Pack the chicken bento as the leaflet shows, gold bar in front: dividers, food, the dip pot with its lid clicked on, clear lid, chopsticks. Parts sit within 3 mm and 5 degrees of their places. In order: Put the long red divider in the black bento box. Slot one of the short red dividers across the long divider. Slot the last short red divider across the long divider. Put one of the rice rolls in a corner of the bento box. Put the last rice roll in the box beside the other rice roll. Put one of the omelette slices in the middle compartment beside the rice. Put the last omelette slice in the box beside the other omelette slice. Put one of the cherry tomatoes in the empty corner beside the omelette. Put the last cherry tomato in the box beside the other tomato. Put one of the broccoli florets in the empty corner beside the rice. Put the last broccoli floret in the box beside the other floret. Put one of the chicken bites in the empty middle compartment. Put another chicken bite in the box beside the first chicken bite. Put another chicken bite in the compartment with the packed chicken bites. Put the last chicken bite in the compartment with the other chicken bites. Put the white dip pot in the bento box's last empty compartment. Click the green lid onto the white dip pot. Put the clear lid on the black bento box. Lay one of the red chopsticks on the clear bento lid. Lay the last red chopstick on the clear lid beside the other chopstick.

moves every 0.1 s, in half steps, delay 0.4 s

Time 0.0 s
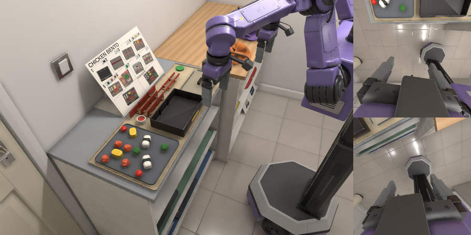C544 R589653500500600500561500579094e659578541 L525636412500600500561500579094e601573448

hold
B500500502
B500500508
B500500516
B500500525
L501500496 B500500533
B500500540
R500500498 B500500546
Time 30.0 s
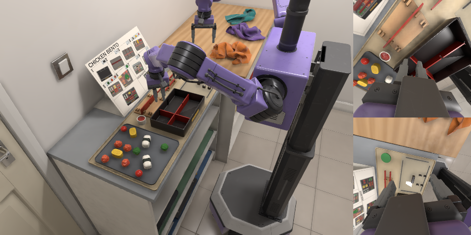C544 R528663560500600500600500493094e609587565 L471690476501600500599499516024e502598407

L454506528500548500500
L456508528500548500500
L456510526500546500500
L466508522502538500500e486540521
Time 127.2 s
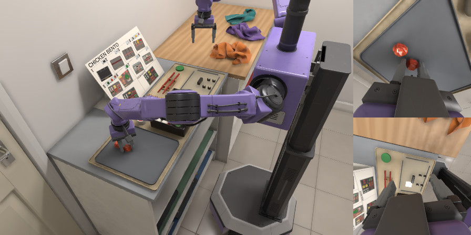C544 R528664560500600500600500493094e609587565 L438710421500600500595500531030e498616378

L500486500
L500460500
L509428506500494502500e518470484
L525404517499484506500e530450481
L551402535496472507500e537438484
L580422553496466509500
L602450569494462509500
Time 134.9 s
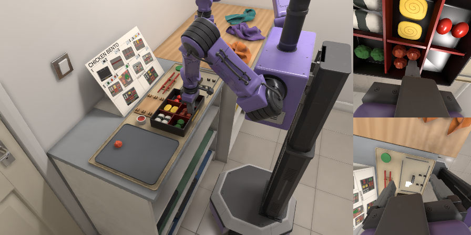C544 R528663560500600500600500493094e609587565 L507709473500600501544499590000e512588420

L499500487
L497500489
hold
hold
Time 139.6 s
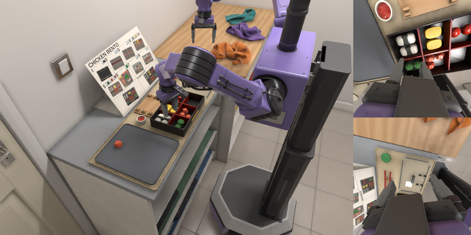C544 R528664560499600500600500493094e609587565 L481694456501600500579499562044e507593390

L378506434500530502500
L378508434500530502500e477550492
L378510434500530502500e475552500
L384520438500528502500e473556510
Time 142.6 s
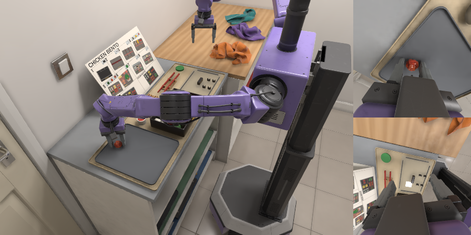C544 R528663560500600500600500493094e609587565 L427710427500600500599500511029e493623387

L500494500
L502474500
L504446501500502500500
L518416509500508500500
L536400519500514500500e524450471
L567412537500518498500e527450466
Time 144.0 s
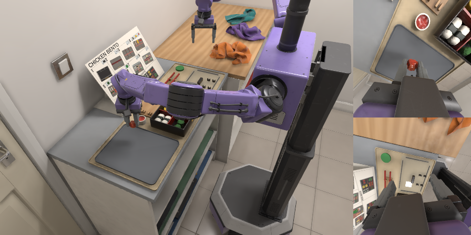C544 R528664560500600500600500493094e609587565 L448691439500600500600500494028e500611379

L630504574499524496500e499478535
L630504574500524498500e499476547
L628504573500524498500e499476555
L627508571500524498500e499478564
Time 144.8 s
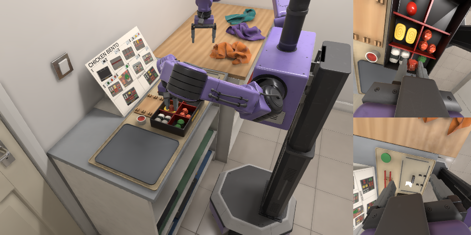C544 R528663560500600500600500493094e609587565 L488692463502600499595498467028e502602387

L526508513
hold
hold
hold
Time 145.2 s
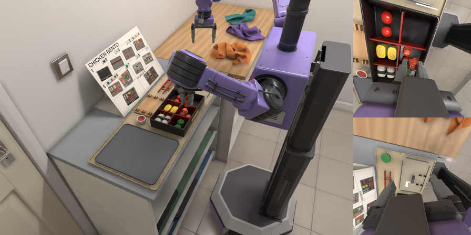C544 R528664560500600500600500493094e609587565 L504694472503600498590497457028e501599398

hold
L502510500
L502520499499500498500
L502534499
L500542498
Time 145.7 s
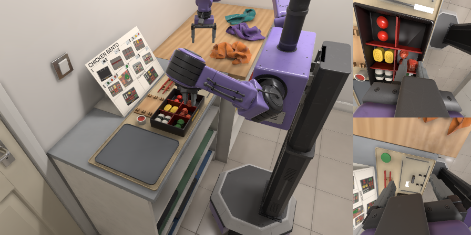C544 R528663560500600500600500493094e609587565 L506695472503600499590497456028e501599400

L500544498
L500542498
L502532499
L504522499
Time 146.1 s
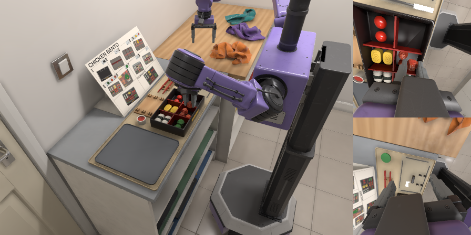C544 R528663560500600500600500493094e609587565 L507698472504600498590496456028e500600401

hold
L502504499
hold
hold
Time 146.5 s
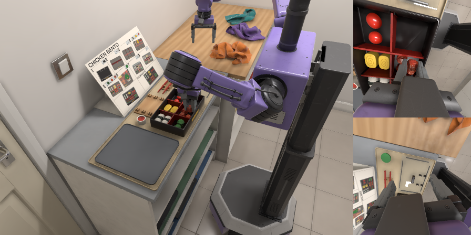C544 R528664560500600500600500493094e609587565 L507704472504600498590495456028e499603404

hold
L500502500500500500510
L500502500500500500503
L500502498
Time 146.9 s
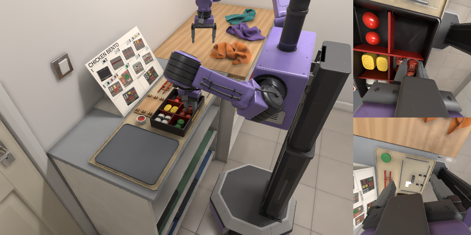C544 R528663560500600500600500493094e609587565 L507706472504600498590496456028e499603404

hold
hold
hold
hold
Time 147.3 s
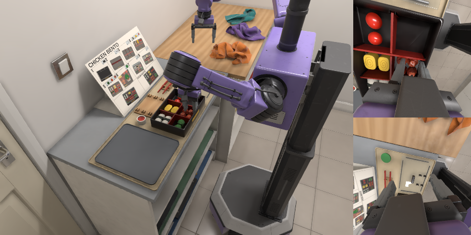C544 R527664560500600500600500493094e609587565 L507706472504600498590496456031e499603404

hold
L500500500500500500492
hold
hold
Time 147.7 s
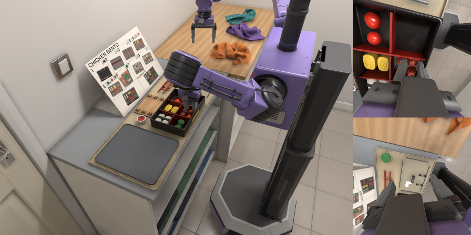C544 R528664560500600500600500493094e609587565 L507706472504600498590496456031e499603404

hold
L500502500
L500506500
L502506499
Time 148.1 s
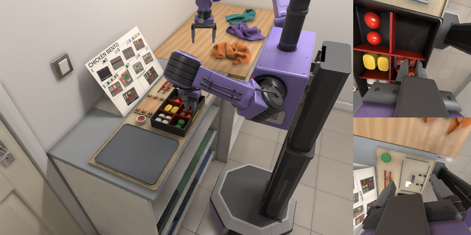C544 R528663560500600500600500493094e609587565 L507706472504600498590496456022e499603404

L507506496
L510504494
L509502496
L505494497e500502494
L502482499e502498490
L487476495500500502500
L464476487502500507500
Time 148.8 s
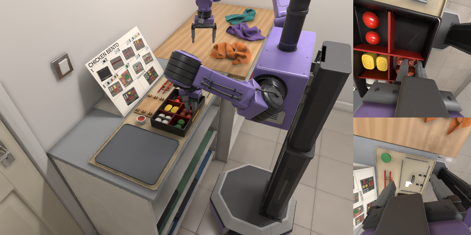C544 R528663560500600500600500493094e609587565 L508706472503600499590496456022e499603404

L445484480
L438496476503500505500
L447502481
L468504486
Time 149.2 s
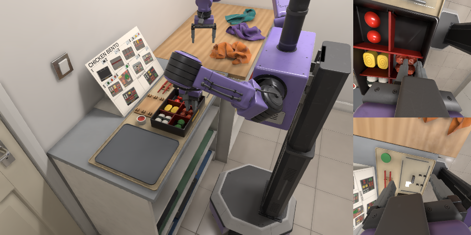C544 R527664560500600500600500493094e609587565 L507704471503600498590496456023e499603403

L485502494
hold
hold
hold
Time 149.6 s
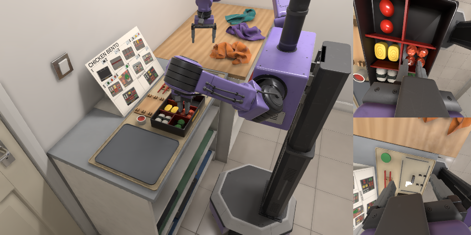C544 R527663560500600500600500493094e609587565 L498703468501600500590499456023e499603397

L500508500500500500497
L502516500500502502500
L502522500
L500522500e491514502
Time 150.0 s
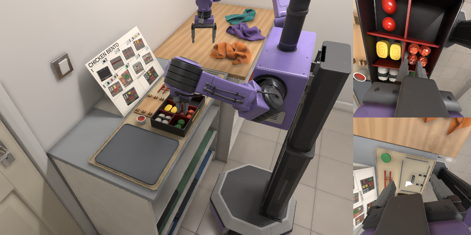C544 R528663560500600500600500493094e609587565 L497703467500600500590500456023e499603396

L498516500e492516500
L496510499e494510499
L496504501
L496502501
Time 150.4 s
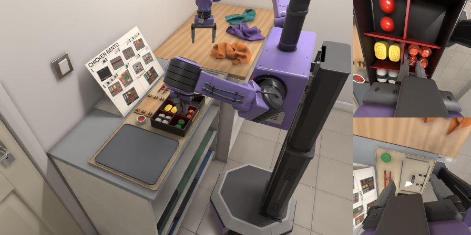C544 R528663560500600500600500493094e609587565 L497705467500600499590500456020e499604397

L496502501500500500497
L498500501500500500509
L498494500
L498484500
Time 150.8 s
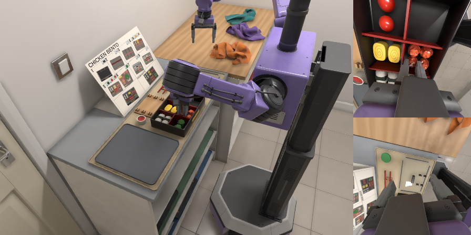C544 R528663560500600500600500493094e609587565 L497707467500600500590500455020e498606397

L500464500
L498448501
L486440507
L470442513
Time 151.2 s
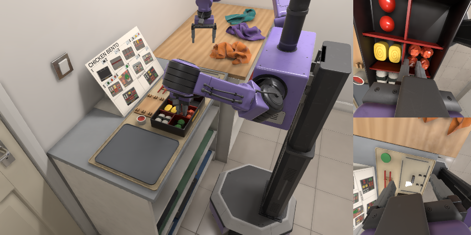C544 R528664560500600500600500493094e609587565 L497706467500600499590500455019e498606397

L456456518
L450472518e497506505
L457488516
L467496510
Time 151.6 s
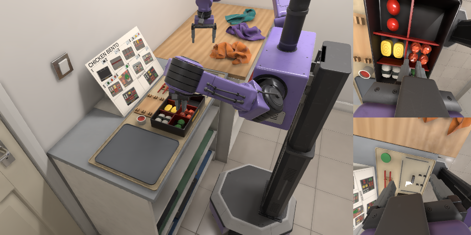C544 R528663560500600500600500493094e609587565 L496698468500600500590500455019e500602395

L478498505
hold
hold
hold
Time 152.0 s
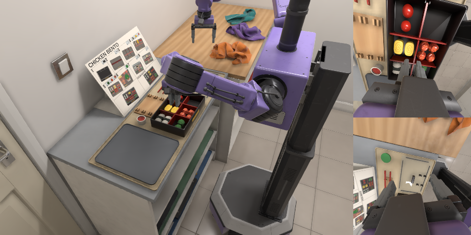C544 R527664560500600500600500493094e609587565 L488694471500600499590500455019e500602396

hold
L476500496502500500540
L449500489502500500540
L412500482500498500530
L388500476
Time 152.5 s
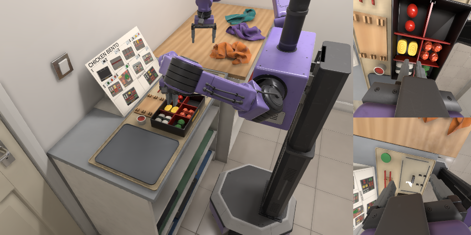C544 R528663560500600500600500493094e609587565 L486694471500600499590500455019e499603396

L371500472e483538496
L367504471500500500500
L373520472502500500500
L389538474
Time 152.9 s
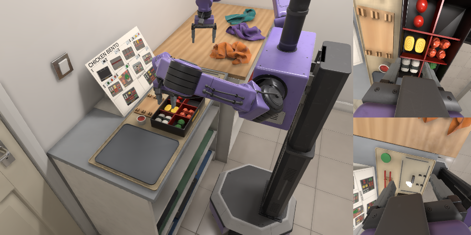C544 R528663560499600500600500493094e609587565 L477694470500600500590500456060e498605395

L422554482
L455558491
L482544498
hold
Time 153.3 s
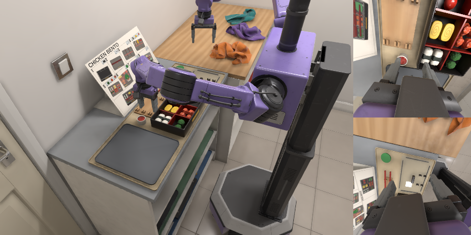C544 R528663560499600500600500493094e609587565 L457695465501600500590500456060e495611396

L500508500
hold
hold
hold
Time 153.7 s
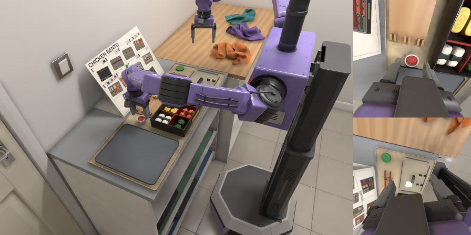C544 R527664560500600500600500493094e609587565 L449703463500600500590500456060e493617399

L500508500
L500516500498500500500
L500526498
L498530500
L498530500
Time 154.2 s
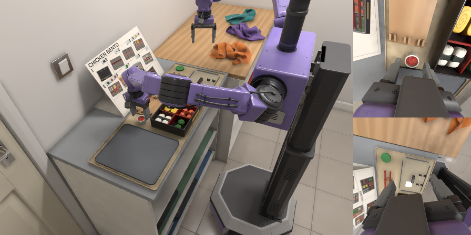C544 R527664560500600500600500493094e609587565 L449704463500600501590500456060e493618399

L500526500
hold
L500508500
hold
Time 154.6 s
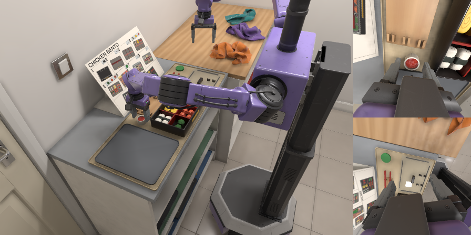C544 R528664560500600500600500493094e609587565 L449708463500600500590500456060e492619400

hold
hold
L500500500500500500478
hold
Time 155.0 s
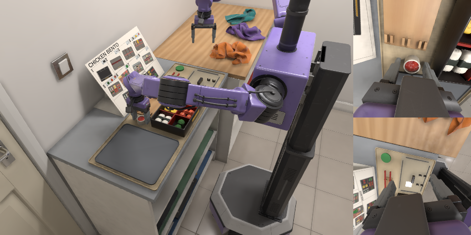C544 R528663560500600500600500493094e609587565 L449711463500600500590500456060e492621401

hold
hold
hold
hold
L502494500
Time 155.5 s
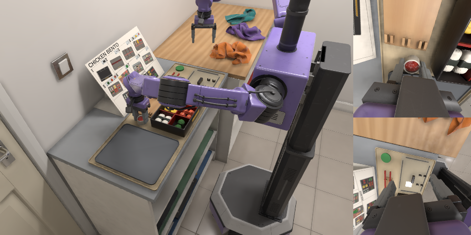C544 R528663560500600500600500493094e609587565 L449711463500600500590500456041e492621401

L502472500e503492488
L502444500
L510410502
L523390508
L558402523
L594432536e521448489
L622466547
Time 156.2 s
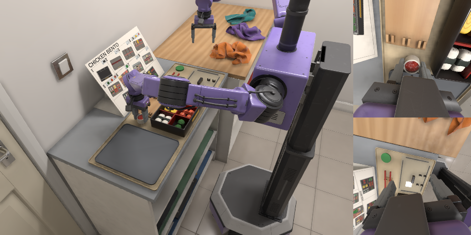C544 R527664560500600500600500493094e609587565 L449707463500600500590500456041e492619400

L635486552
L641498554500500498500
L644502552
L644504552e516468537
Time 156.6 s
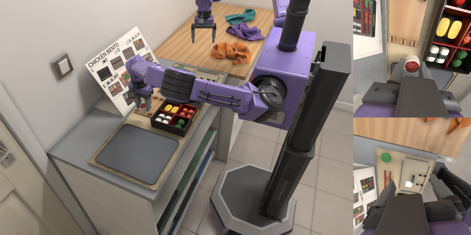C544 R528663560500600500600500493094e609587565 L456692466500600500590500456041e496610397

L642506552e517472546
L639512553e517476556
L632516550
L611522542
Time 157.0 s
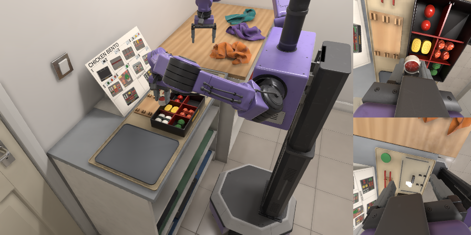C544 R527664560500600500600500493094e609587565 L478691475500600500590500456041e498604400

L587522532
L555518520
hold
hold
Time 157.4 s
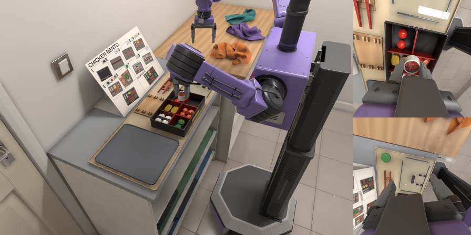C544 R528664560500600500600500493094e609587565 L500692483500600500590500456041e501599409

hold
hold
hold
L500508500
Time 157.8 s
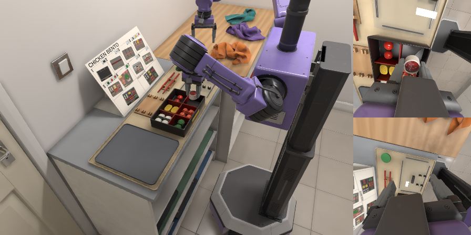C544 R528664560500600500600500493094e609587565 L511695488500600500590500456041e503597415

L502520500500502500500
L502536500
L500550500e487524517
L500558500e487528519
L500560500e486528521
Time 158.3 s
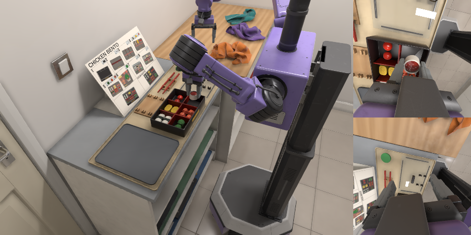C544 R528663560500600500600500493094e609587565 L512696488500600500590500456041e503598416

L500548500e491522518
L500534500e493516511
hold
hold
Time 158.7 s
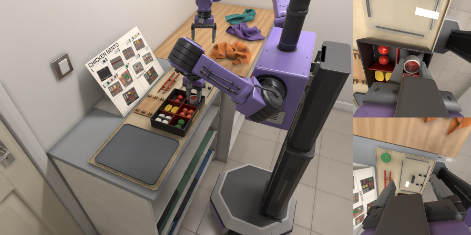C544 R528664560500600500600500493094e609587565 L512704488500600500589499455041e502601418

L500502498
hold
hold
hold
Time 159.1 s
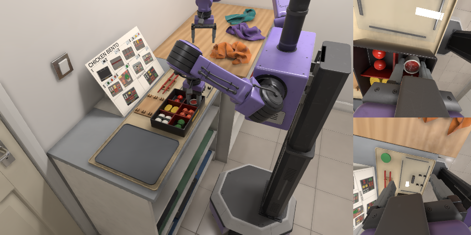C544 R528664560500600500600500493094e609587565 L512709488500600500589500455041e501604421

L500500500500500500510
L500500500502500500508
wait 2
L502488500
L502468500
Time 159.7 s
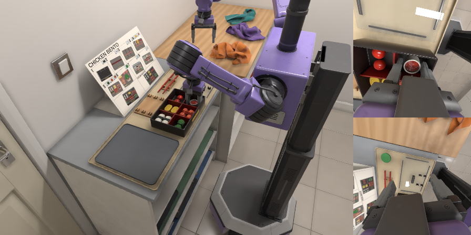C544 R527664560500600500600500493094e609587565 L511709488500600500589500455051e501604421

L500442494499500498500
L498420483496500493500
L491428461493500488500e499482440
L484456434490500483500e490498425
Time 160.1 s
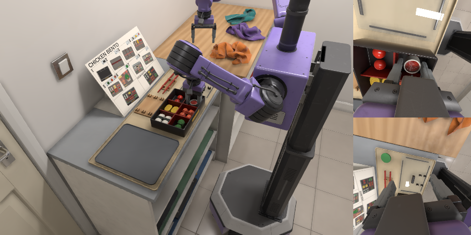C544 R527664560500600500600500493094e609587565 L511709488500600501590500455049e501604421

L479486420490500481500e484512424
L478504422492500484500e486516433
L485506443493500488500e491514452
hold
